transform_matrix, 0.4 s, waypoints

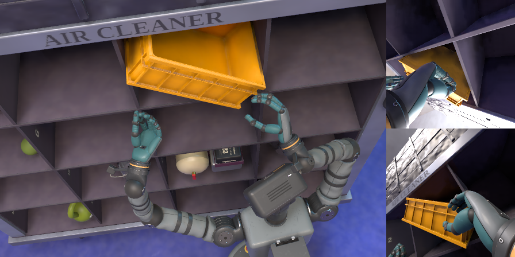R 249 36 493, 56 81 15, 53 -49 69, 39, tips 15 20 124, 21 74 125, 4 74 125, -12 75 122, -27 77 109. L 325 362 480, 46 -2 89, -65 67 36, 0, tips 15 -41 124, 21 -51 126, 4 -49 125, -12 -51 122, -28 -53 109. Camera -416 265 1787, 45 -3 -89, -23 -97 -8
right matrix: -0.640 0.525 0.561 0.249 0.308 -0.493 0.814 0.036 0.704 0.693 0.154 0.493; gripper: 0.039; thumb: 0.015 0.020 0.124; index: 0.021 0.074 0.125; middle: 0.004 0.074 0.125; ring: -0.012 0.075 0.122; little: -0.027 0.077 0.109
left matrix: 0.606 -0.647 0.462 0.325 0.738 0.674 -0.025 0.362 -0.295 0.356 0.887 0.480; gripper: 0.000; thumb: 0.015 -0.041 0.124; index: 0.021 -0.051 0.126; middle: 0.004 -0.049 0.125; ring: -0.012 -0.051 0.122; little: -0.028 -0.053 0.109

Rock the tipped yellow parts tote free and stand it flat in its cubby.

right matrix: -0.640 0.525 0.561 0.249 0.308 -0.493 0.814 0.036 0.704 0.693 0.154 0.531; middle: 0.004 0.074 0.126
left matrix: 0.606 -0.647 0.462 0.326 0.738 0.674 -0.025 0.362 -0.295 0.356 0.887 0.520; thumb: 0.016 -0.045 0.123; index: 0.021 -0.047 0.124; middle: 0.004 -0.048 0.124
